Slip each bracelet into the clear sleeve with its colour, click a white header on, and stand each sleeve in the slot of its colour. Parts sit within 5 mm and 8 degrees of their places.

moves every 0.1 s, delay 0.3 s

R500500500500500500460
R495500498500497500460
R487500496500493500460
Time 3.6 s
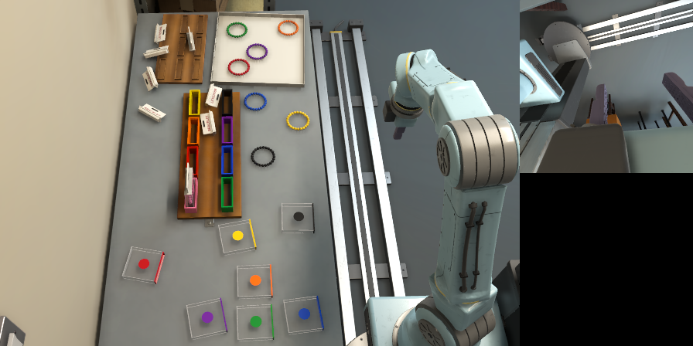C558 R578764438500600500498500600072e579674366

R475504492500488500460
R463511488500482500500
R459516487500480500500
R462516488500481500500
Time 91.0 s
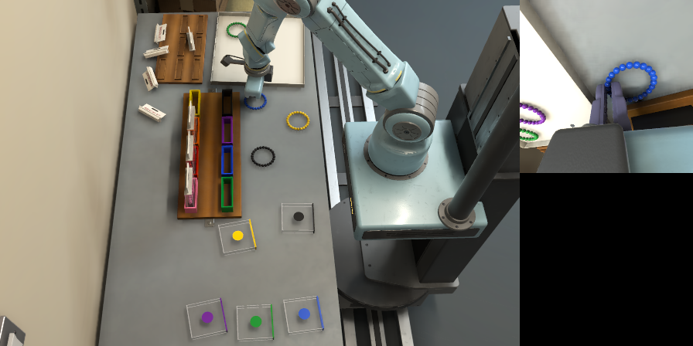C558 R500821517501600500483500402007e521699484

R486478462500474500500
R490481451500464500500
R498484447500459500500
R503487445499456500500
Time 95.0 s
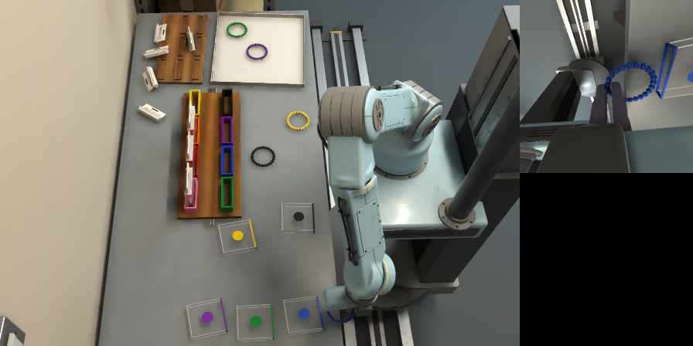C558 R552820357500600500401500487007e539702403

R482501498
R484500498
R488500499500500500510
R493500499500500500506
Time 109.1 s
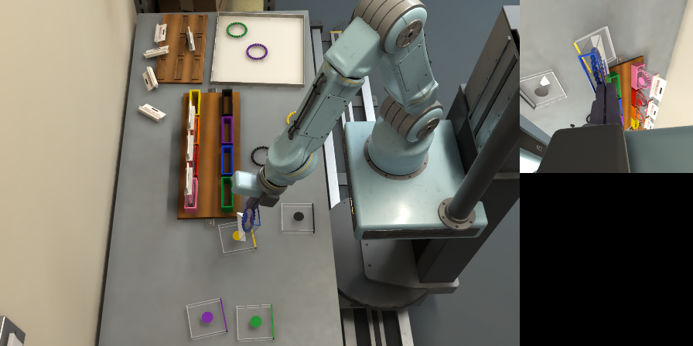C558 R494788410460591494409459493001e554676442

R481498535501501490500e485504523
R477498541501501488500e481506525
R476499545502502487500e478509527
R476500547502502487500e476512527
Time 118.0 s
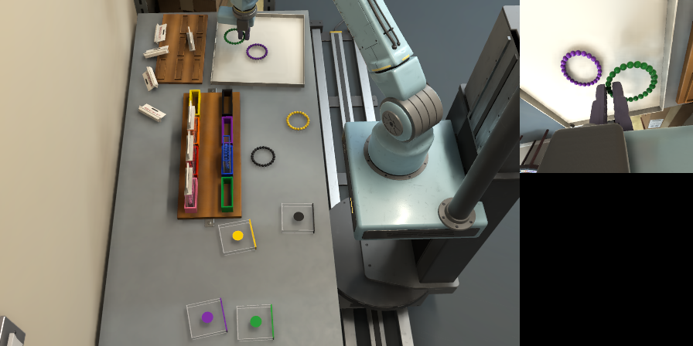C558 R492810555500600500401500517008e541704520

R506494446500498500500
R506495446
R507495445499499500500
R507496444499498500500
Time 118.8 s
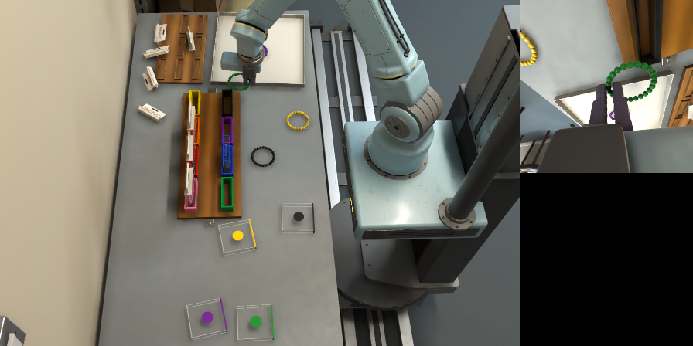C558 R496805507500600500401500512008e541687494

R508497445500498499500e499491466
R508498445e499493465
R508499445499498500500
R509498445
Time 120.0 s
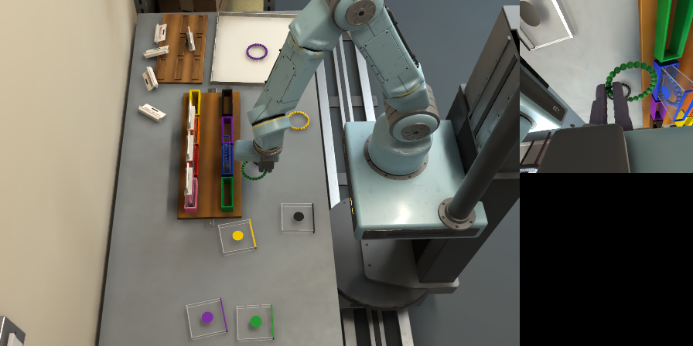C558 R506803434500600501400500504008e542680452

R510501445
R511502446500499500500
R512503445500498500500
R512504445
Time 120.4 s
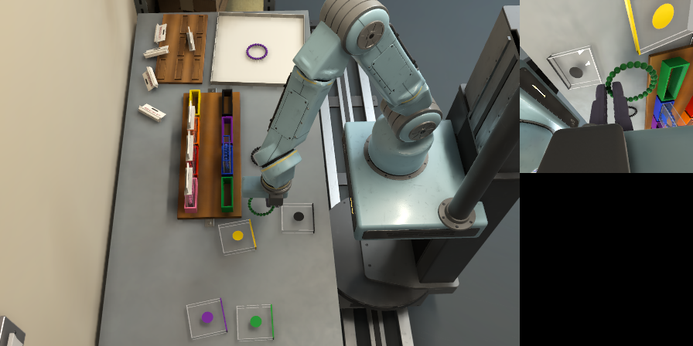C558 R511803410500600500400500502008e542682439

R511505446499498500500
R512506446
R513507446500498500500
R514509447
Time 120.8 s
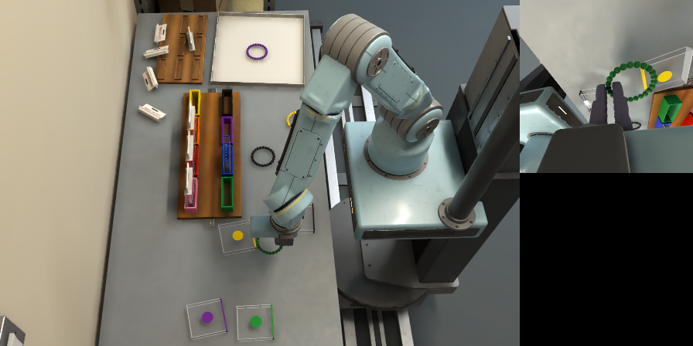C558 R515805386500600500400500499008e542687425

R515512448500499500500e506519463
R516516454500498500500e507520465
R516518462
R513517475
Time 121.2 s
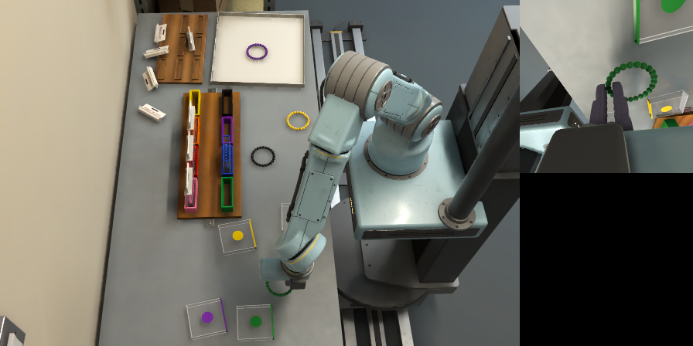C558 R521809363500600501400500497008e544695409

R509514488499500500500
R504508497
hold
R500500500
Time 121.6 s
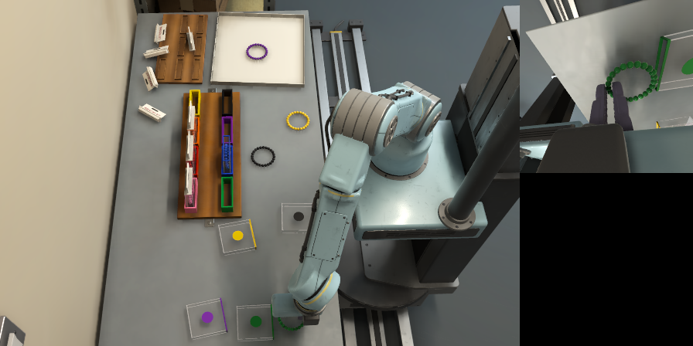C558 R527816351500600501400500495008e545702399

hold
R499501500
R495507500500498500500
R490512500500497501500
R486509499
R484503499
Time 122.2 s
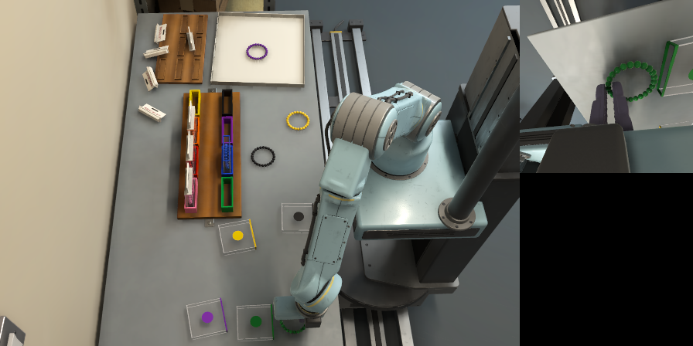C558 R527817351500600500400500495008e544703398

R482500499
R482501499
R484501500
R487501500500500500510
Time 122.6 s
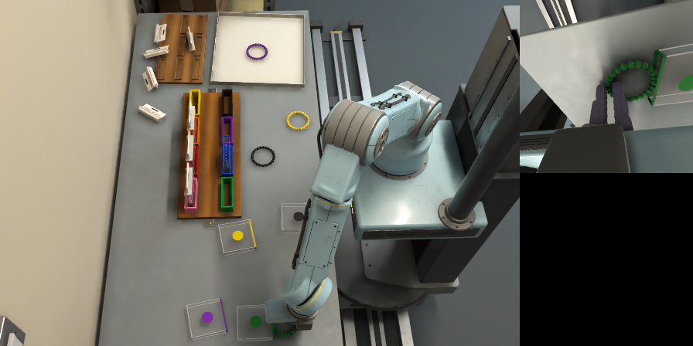C558 R520820351500600500400500493008e541706398

R493500500500500500504
hold
hold
hold
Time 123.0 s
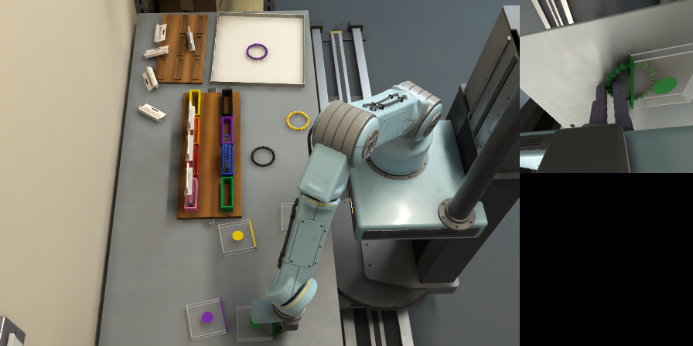C558 R514821351500600500400500493016e537708399

hold
R500499499500501506500
R501498499499501513500
R503496499499501519500e541488483
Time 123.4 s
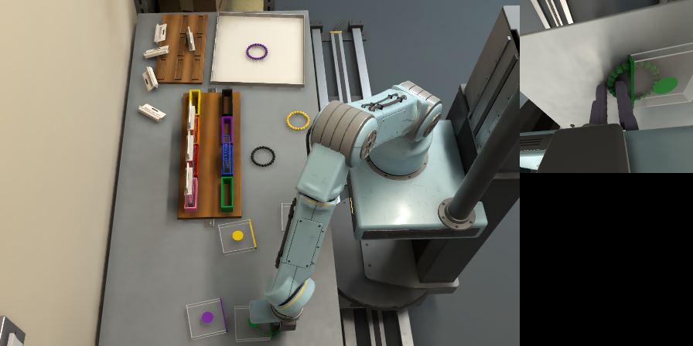C558 R514821351500600500400500493013e537708399

R502495501498502521500e548491480
R502495500498502518500e547495480
R502496500499501514533e539499483
R500498500500501508500e523501490
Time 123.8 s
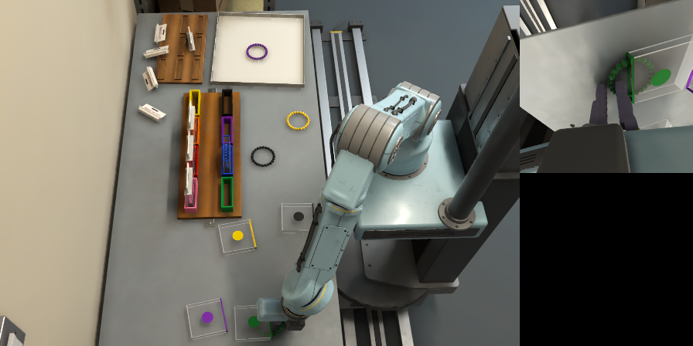C558 R515819351475597499403475495013e553704392

hold
hold
hold
hold
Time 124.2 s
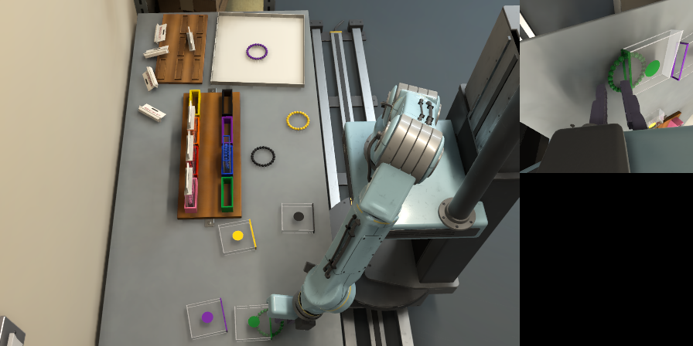C558 R515818351463593499407463497031e564704387

hold
R499504499
R496507499
R491506500
R486502500
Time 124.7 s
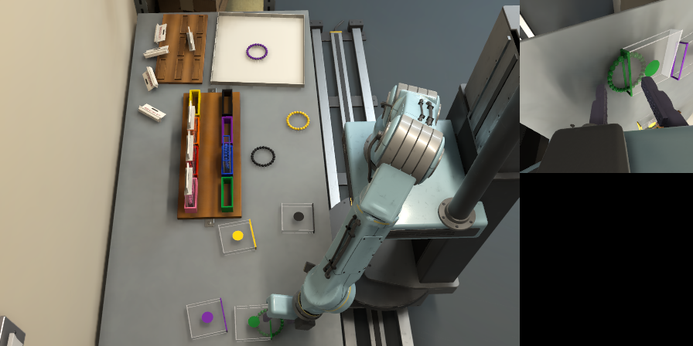C558 R515819351463593499407463497046e563704387

R483500499
R483500499500500501500
R489500501499500507500
R496500503499500514500e540508479
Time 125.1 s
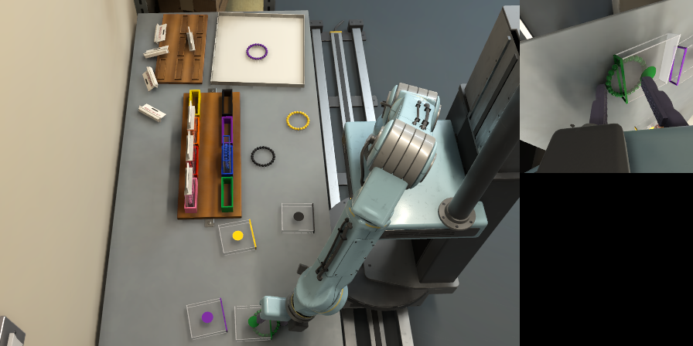C558 R509820350463593499407463497046e559706387

R501499503499500518500e556515473
R501499504499500518500
R501498504499500517500e568532472
R501498502500500511500e544523483
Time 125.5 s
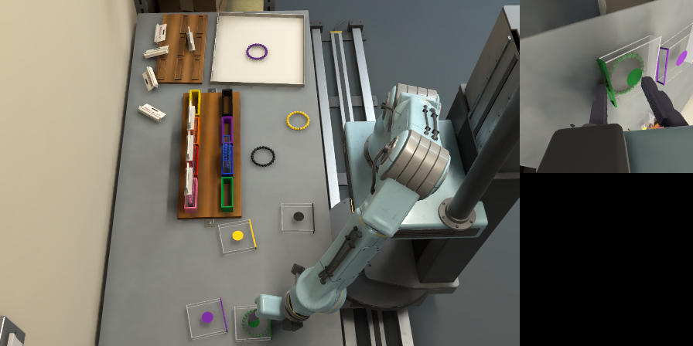C558 R506820351447585498415447497046e572710379

Re514507496
R499499501500500501500e496497502
R501500500e490493504
Re487492505
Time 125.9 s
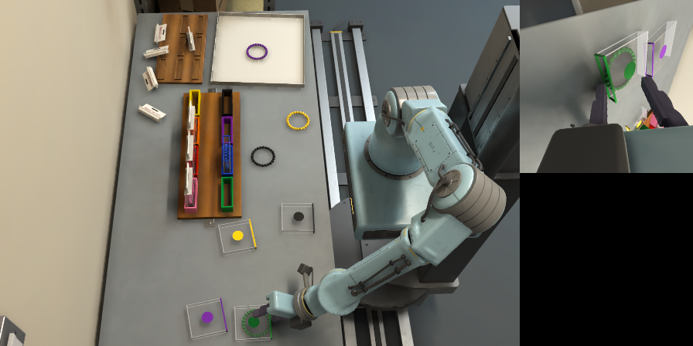C558 R507820352435576498424435497046e590719372

Re485492506
Re482491507
Re480491507
R499500501500500503472e491497503
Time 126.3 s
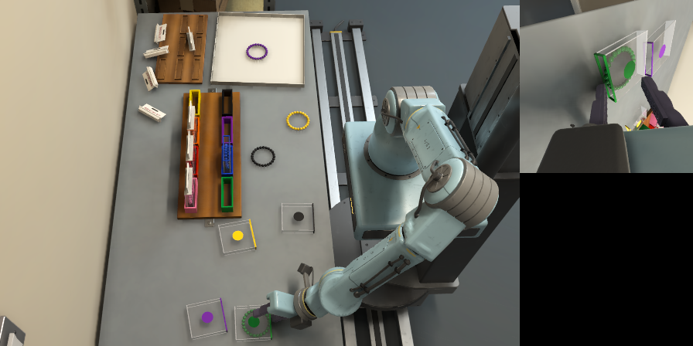C558 R507820352434575498425434497046e585715374

R500499503500500511500e517512491
R501499503499500517500
R502498501499500516500
R500499502499500510500
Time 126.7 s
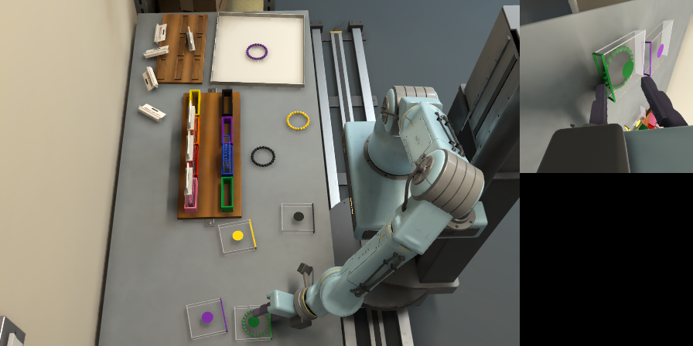C558 R506820353429570498430429497037e583715374

R500500501499500505500
hold
hold
hold
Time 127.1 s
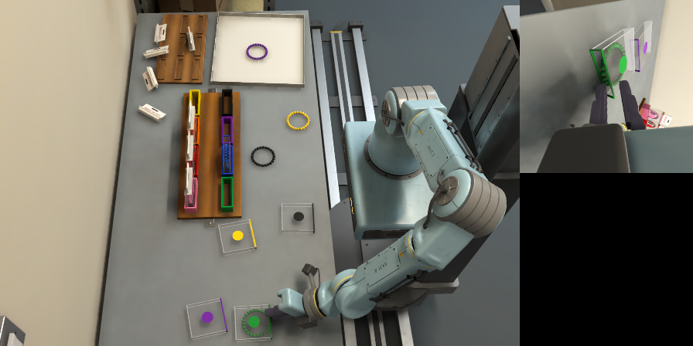C558 R507819354418558497442418498018e591721370

R495500501501500500500
R491499501
R492500501
R496501500
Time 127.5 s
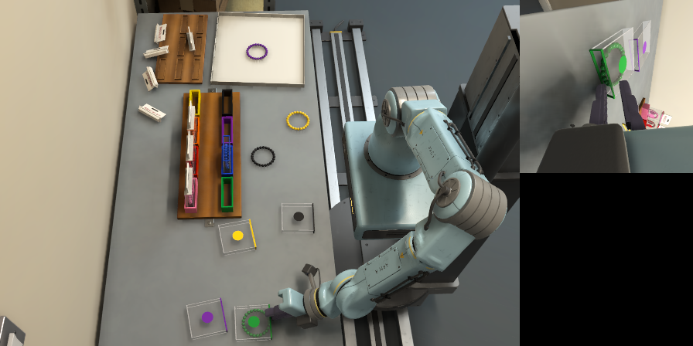C558 R506819354418557497443418498018e591721370

hold
hold
R500500500500500500482
hold
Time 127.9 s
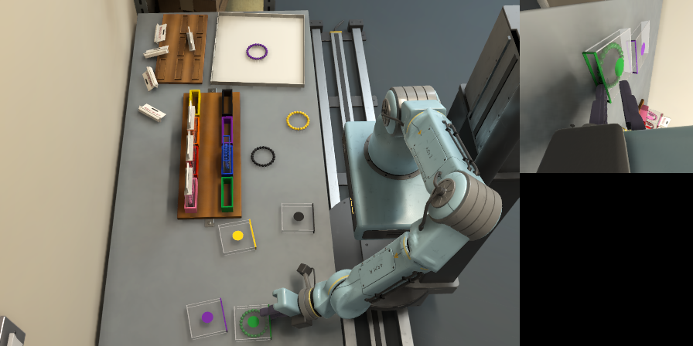C558 R504819354418557497443418498018e589722370

hold
hold
hold
hold
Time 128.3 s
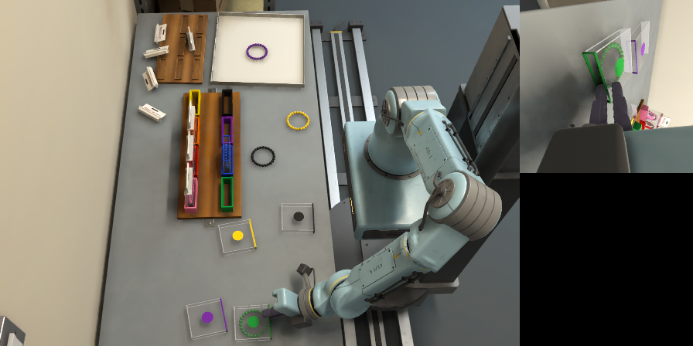C558 R504819354418557497443418498007e589722370

hold
hold
R498497500
R496492500
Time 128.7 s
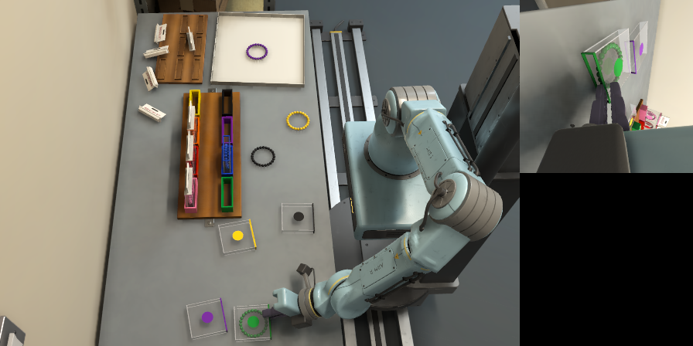C558 R504819354417556497444417498006e590722370

R494489500
R494490500
R493490500
R493490500
R492491500
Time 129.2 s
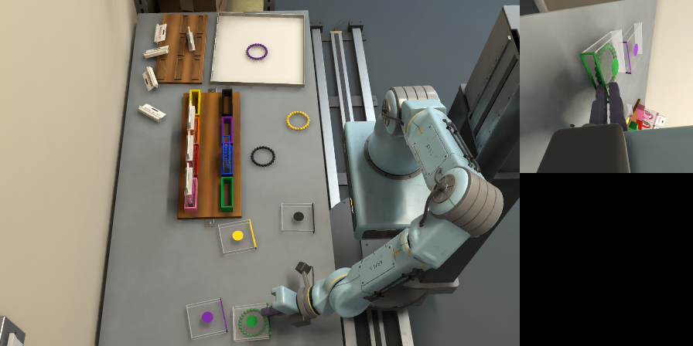C558 R502815354418557497443418497003e589719372

R493492500
R493493500
R494494500
R496496500
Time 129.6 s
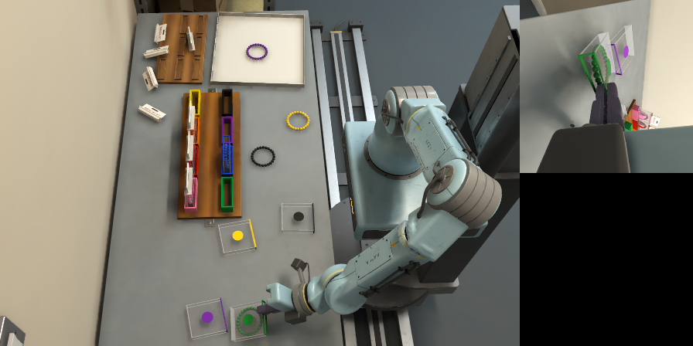C558 R499810354418557497443418497001e587716373

hold
hold
hold
R499491499
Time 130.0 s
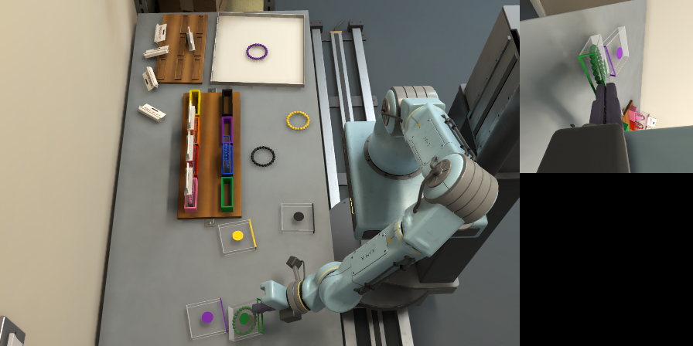C558 R497808354418557497443418498001e586714374

R497481501500500499500e502487509
R493475512500500495500
R490473525501500491500
R487476536500501487500
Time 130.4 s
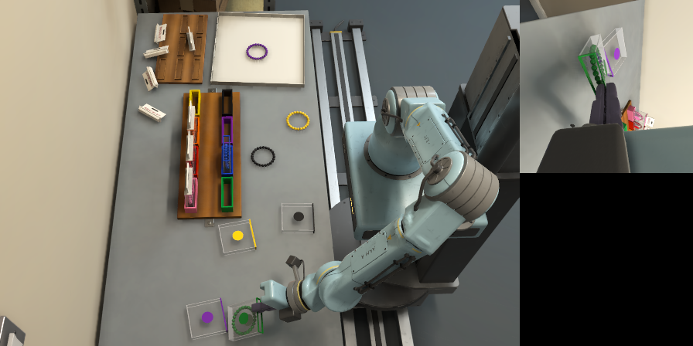C558 R497804354419558497442418498001e587712376

R487482541500501485500
R487487540501500486500
R488490537501500487500
R489492534501500488500e465477544
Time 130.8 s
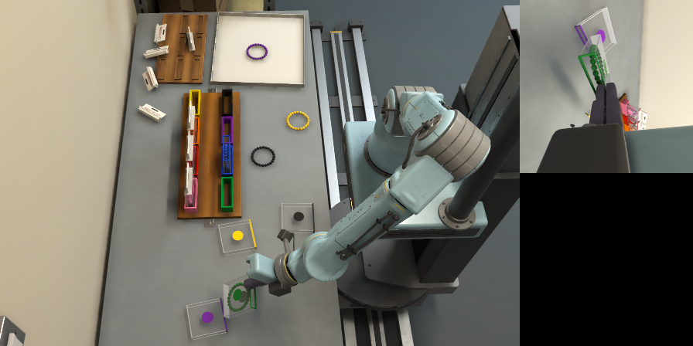C558 R492794367430571498429430498001e577696391

R489493532500500488500e468482543
R490494531500500488500e470485542
R490494532501500488500e473488541
R490494532501500488500e476491539
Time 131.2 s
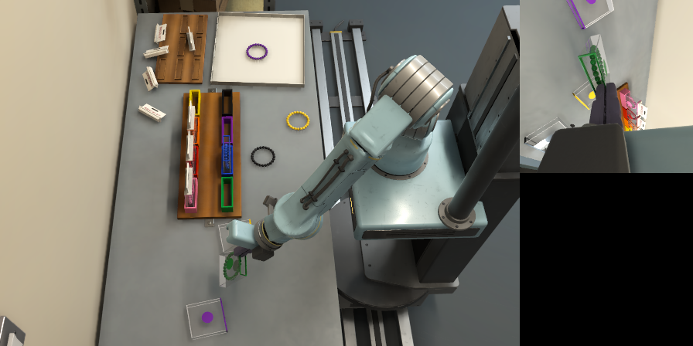C558 R487791383444583498417444498001e562686410

R490495533501500488500e478493537
R489495535500500487500e481495534
R489496537500500487500e483498529
R488497540501500486500e483500526
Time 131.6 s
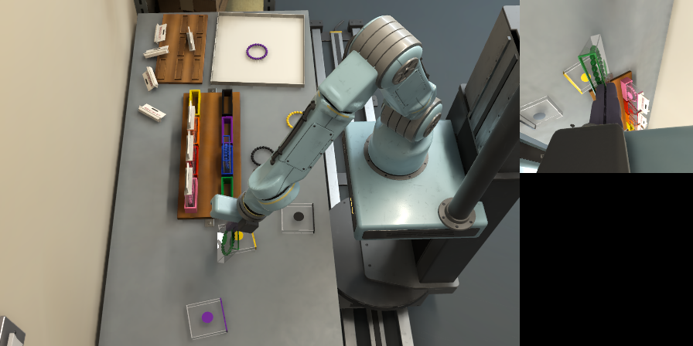C558 R483788397460591499409460498001e552682427

R487498543501499484500e480503526
R486501544501499483500e476506527
R486504544501500484500e474510524
R489508535501500488500
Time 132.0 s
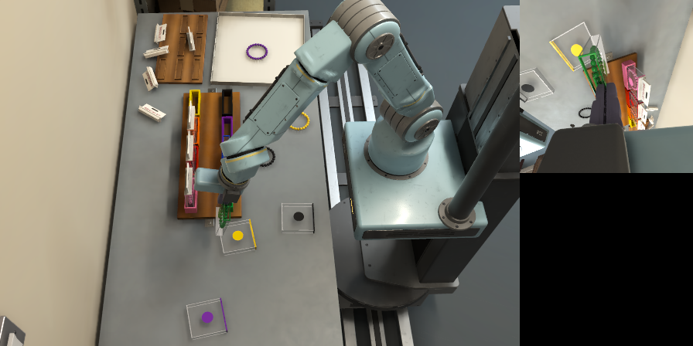C558 R478786414480598500402480498001e544681439

R494511521500500492500
R497508510
R499504504
hold
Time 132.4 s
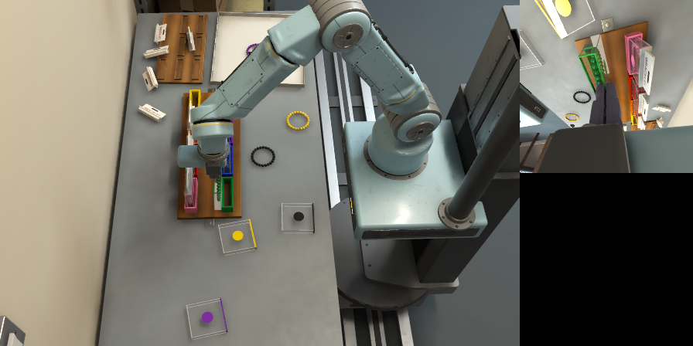C558 R474789429499600500400499498001e534686447

hold
R505502504501500499500
R510503508502500499500
R511504509502500499500
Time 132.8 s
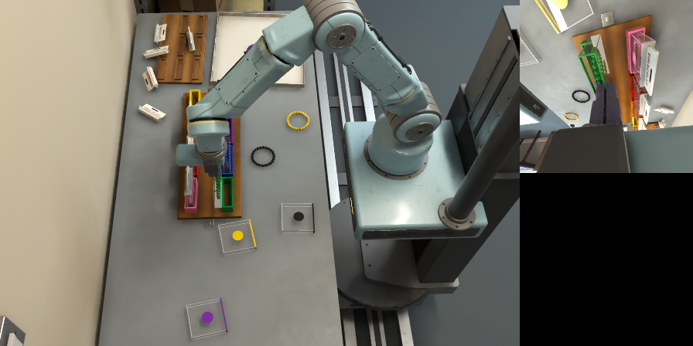C558 R474790430500600500400500498001e534686447

R509504508502500499500
R505507505
R502510502
R501515500
